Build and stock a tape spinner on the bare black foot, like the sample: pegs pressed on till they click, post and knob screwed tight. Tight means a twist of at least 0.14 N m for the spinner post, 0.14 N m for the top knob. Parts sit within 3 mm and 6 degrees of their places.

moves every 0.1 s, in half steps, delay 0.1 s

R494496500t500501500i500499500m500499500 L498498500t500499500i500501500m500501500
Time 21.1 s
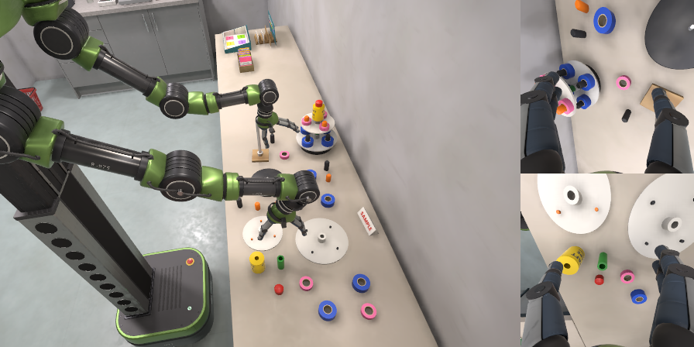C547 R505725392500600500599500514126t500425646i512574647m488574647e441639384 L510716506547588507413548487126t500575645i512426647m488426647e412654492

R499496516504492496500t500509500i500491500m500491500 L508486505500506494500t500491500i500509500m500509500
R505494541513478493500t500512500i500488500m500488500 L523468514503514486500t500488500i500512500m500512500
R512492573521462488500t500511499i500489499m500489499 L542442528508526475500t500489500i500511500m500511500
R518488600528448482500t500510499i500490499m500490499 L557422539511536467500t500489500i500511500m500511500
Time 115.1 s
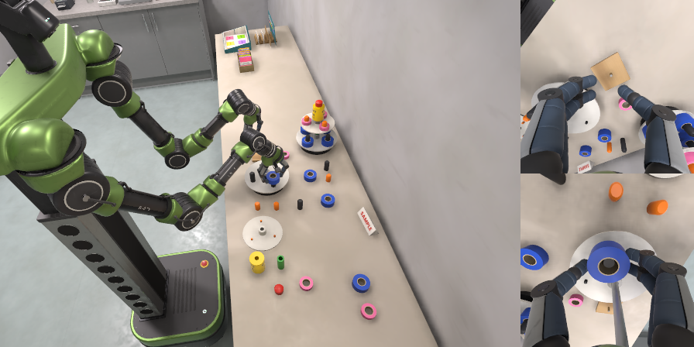C547 R499737466498600501405499468048t500467645i512533646m488532646e422705403 L480726523499600500559500581030t500524645i512477647m488477646e398715487

R498532498
R498516498
hold
hold
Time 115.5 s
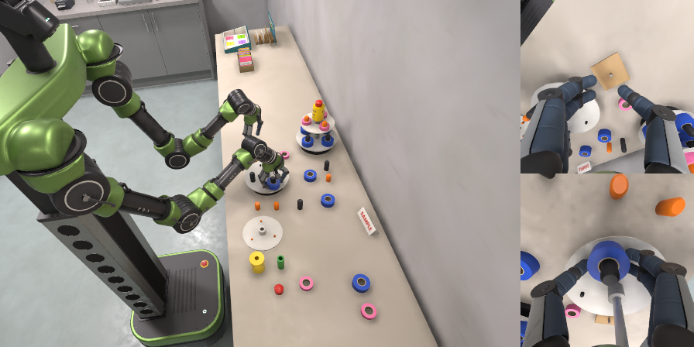C547 R499744466498600501405499468048t500467645i512533646m488532646e421706402 L480727523499600500559500581030t500524645i512477647m488477646e398715487

hold
R498496498t500505499i500495499m500495499 L521500481
R498492498t500499500i500499500m500499500 L546500465500502500500
R498472496t500499500i500502500m500502500 L578502445500504500500
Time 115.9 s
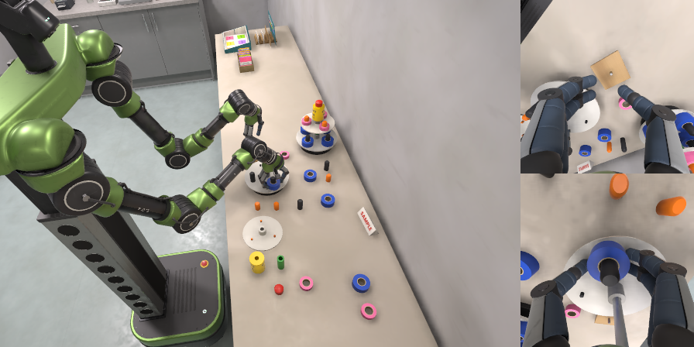C547 R499744466498600501405499468049t500467645i512533646m488532646e421706402 L482727521499600500559500581030t500524645i512477647m488477646e399715487

R501450492500502500500t500498500i500503500m500503500 L597502432500506500500
R506442476500506500500t500497500i500504500m500504500 L607502423500508500500
R513446455500512500500t500492500i500508500m500508500 L610502421500508498500
R521458423500520500500t500489500i500510500m500510500 L608502419500508498500
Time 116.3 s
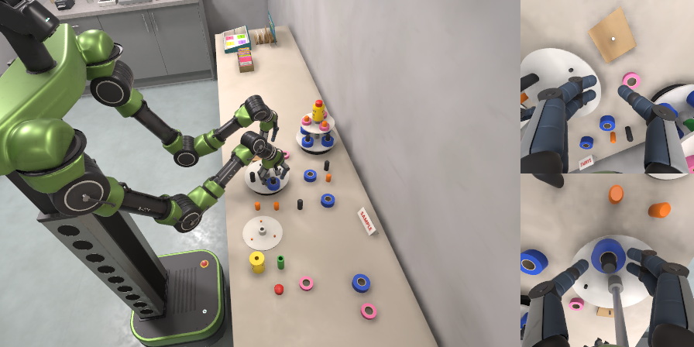C547 R500736464498600501404499470056t500464645i512536646m488536646e422705403 L499728510499600500562501578030t500524645i512477647m488477646e410711485

R529466396500526500500t500497500i500503500m500503500 L604502415500508498500
R534472380498530500500t500499500m500501500 L591502402500508498500
R536474374498532500500i500499500 L573502391500508498500
R536472374498534500500 L550502377500508498500
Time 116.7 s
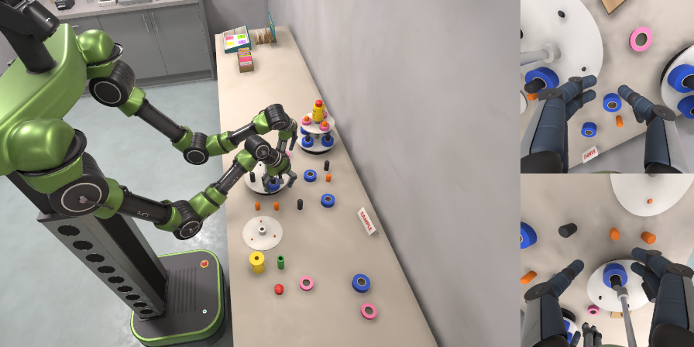C547 R505730446499600501401499486067t500457645i512542646m488542647e423707397 L517728494499600500566501575030t500524645i512477647m488477646e424703480

R536472374498534500500 L531502372500506498500
R536472374498532500500 L517504367500506498500
R536474374498532500500 L511504364498508500500
R536472374498532498500 L507506364498508500500
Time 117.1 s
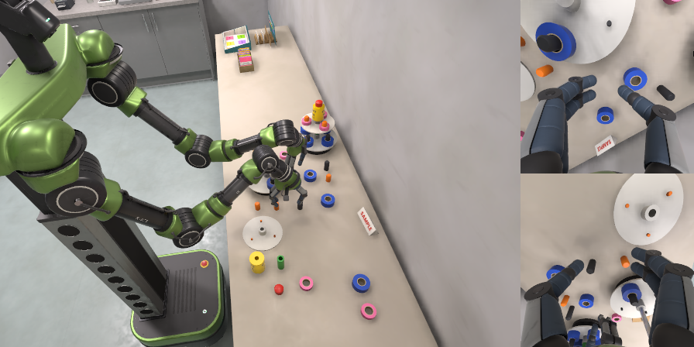C547 R512725423499600501400499507067t500457645i512542646m488542647e425708390 L524729471500600501569500573030t500524645i512477647m488477646e429699471

R538472374498532498500 L507510368498508500500
R538474376498532498500 L504524384500506500500
R536480382498532500500 L502538408500506500500
R529500398498530500500 L502544442
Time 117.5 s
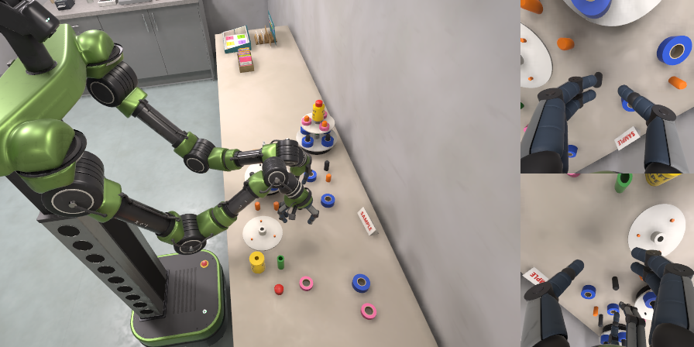C547 R520721401500600501404500527067t500457645i512542646m488542647e429707384 L525732448499600500572500569030t500524645i512477647m488477646e431696461

R523518419498526500500 L500540472
R513532451498518500500 L498524494
R505532478498510500500
R498522494
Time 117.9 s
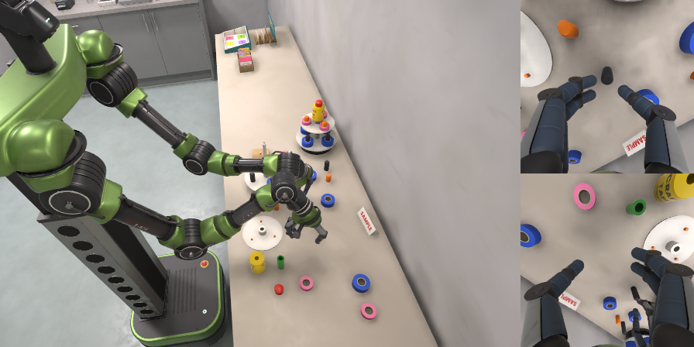C547 R524725387500600500409499541067t500457645i512542646m488542647e432707379 L525739442499600500573500568030t500524645i512477647m488477646e431695458

R498510500
hold
hold
hold
hold
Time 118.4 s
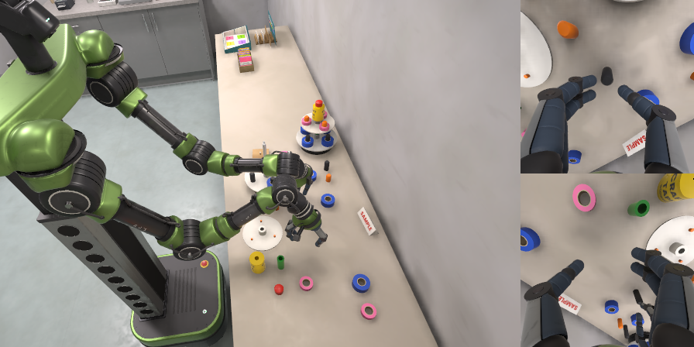C547 R524727387500600500409500541067t500457645i512542646m488542647e431707378 L525739443499600500573500568030t500524645i512477647m488477646e431695458

hold
R496498504
L498498504
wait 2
R498498502
